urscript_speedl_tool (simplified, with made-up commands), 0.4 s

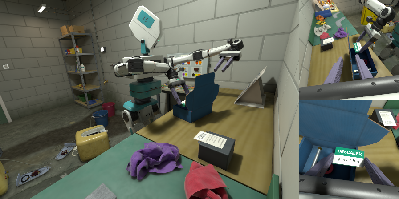R 218 311 841, 35 81 -46, -79 -1 -61, 101. L 458 129 910, -67 58 -46, -58 -2 81, 41. Base. Camera 437, -2 32 95, 100 6 0

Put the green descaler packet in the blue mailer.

right: speedl(in_tool([0.019, -0.142, 0.026, -0.05, 0.00, 0.08]), a=5)
right: rq_move(59)
left: speedl(in_tool([0.000, 0.000, 0.000, 0.00, 0.00, 0.00]), a=5)
left: rq_move(172)
set_base([0.000, 0.000, 0.000])
